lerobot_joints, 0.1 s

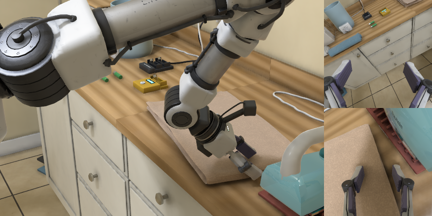R joints 126 55 131 -152 -74 -7, 405 -543 874, 35 -63 -70, -93 -30 -20, 56. L joints 133 43 94 54 -46 22, 619 344 1035, 48 -75 -45, -87 -35 -35, 96. Torso joints 684. Camera -529 -608 1428, 88 25 -42, 26 -96 -2
{"right_j1.pos": 125.6, "right_j2.pos": 55.4, "right_j3.pos": 131.5, "right_j4.pos": -151.9, "right_j5.pos": -73.7, "right_j6.pos": -7.0, "right_grip.pos": 58, "left_j1.pos": 132.9, "left_j2.pos": 42.7, "left_j3.pos": 94.3, "left_j4.pos": 54.2, "left_j5.pos": -46.5, "left_j6.pos": 21.5, "left_grip.pos": 100, "t1.pos": 684.1}

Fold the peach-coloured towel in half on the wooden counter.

{"right_j1.pos": 124.3, "right_j2.pos": 54.6, "right_j3.pos": 131.0, "right_j4.pos": -152.4, "right_j5.pos": -73.3, "right_j6.pos": -5.7, "right_grip.pos": 58, "left_j1.pos": 132.9, "left_j2.pos": 42.7, "left_j3.pos": 94.3, "left_j4.pos": 54.2, "left_j5.pos": -46.5, "left_j6.pos": 21.5, "left_grip.pos": 100, "t1.pos": 684.1}
